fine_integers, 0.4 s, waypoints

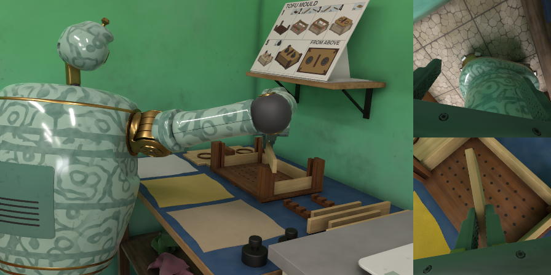R 462 -504 978, 60 11 -79, 19 -98 0, 11. L 325 165 638, 0 0 -100, 0 -100 0, 110. Base. Camera -833 -596 1307, 95 22 -23, 23 -97 2
46229,-50413,97829,-29038,-2717,-9980,1141,32455,16527,63793,-31403,-4,15,11000,0,0,0

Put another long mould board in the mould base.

51794,-38501,97434,-26266,-9142,-9026,0,32461,16527,63785,-31403,-3,10,11000,-3,-1,-1
